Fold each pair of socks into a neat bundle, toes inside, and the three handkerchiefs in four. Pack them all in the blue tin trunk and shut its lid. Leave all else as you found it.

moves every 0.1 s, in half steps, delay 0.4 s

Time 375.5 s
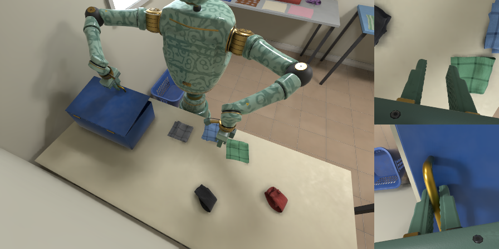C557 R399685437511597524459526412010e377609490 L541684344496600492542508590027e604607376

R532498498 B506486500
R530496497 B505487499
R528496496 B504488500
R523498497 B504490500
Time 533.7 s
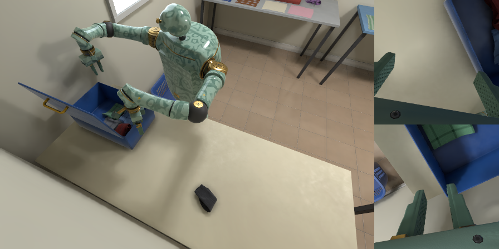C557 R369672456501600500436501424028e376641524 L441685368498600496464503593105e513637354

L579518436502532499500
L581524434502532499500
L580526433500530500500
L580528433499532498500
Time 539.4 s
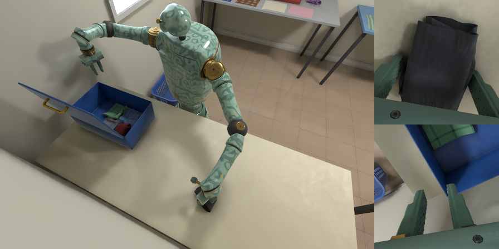C557 R369672456500600500436501424028e376641524 L527739292500600500577500564081e560668354

hold
L500498500500500500496
L500500500
L500500500500500500496
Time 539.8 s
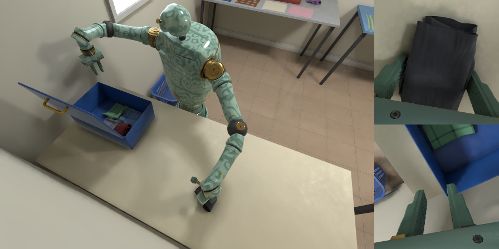C557 R369672456500600500436501424028e376641524 L527739292500600500577500564077e560668355

hold
L501498502500500500496
hold
L501500502500500500496
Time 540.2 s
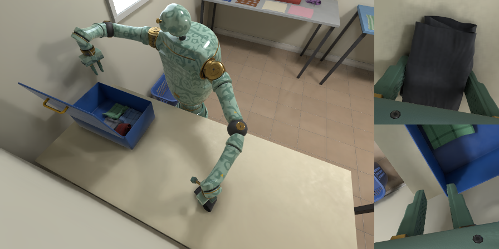C557 R369672456500600500436501424028e376641524 L527739292500600500577500564065e560669354

L500500500
L500498500500500500496
hold
L500500500500500500496
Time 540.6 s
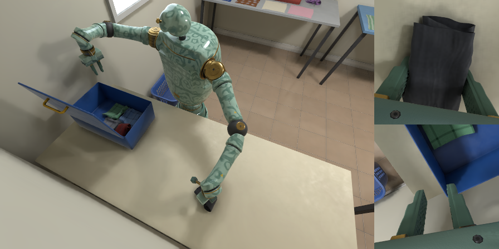C557 R369672456500600500436501424028e376641524 L527739292501600500577500564058e560668355

hold
L501498502500500500496
hold
L501500502500500500496
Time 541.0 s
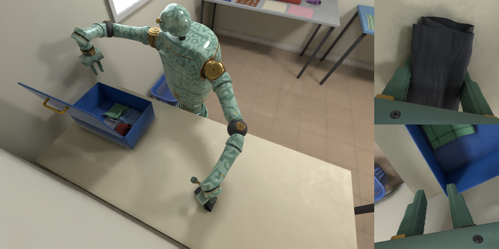C557 R369672456500600500436501424028e376641524 L527739292501600500577500564054e560668355

L500500500
L500500500500500500496
hold
L500498500498500501496
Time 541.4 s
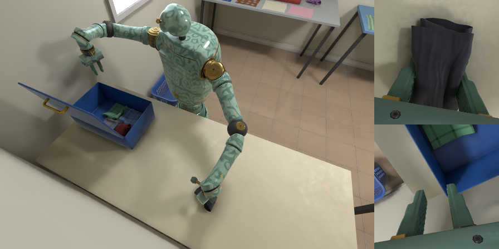C557 R369672456500600500436501424028e376641524 L527739292501600500577499564042e560668355

hold
hold
L501500502
hold
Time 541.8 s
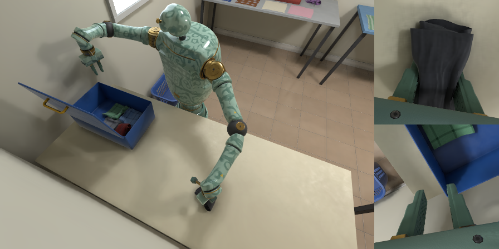C557 R369672456500600500436501424028e376641524 L527739292501600500577499564039e560669354

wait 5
L500494500
L500488500
L500482500
L501478502
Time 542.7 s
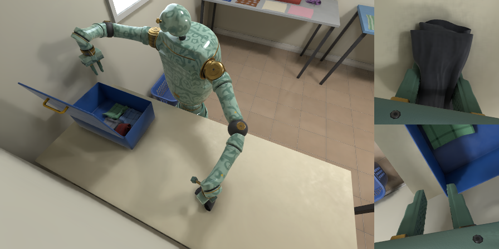C557 R369672456500600500436501424028e376641524 L527739292500600499577500564035e561668355

L500474503
L498470501
L500468500
L500466500
